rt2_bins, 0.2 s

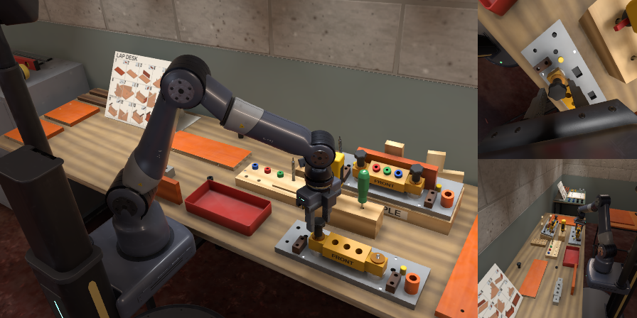R 290 -425 124, 1 1 -100, 95 -31 0, 45. Base. Camera -489 -814 899, 65 53 -55, 58 -81 -9

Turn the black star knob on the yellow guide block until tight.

0 127 128 128 127 128 213 150 128 128 128
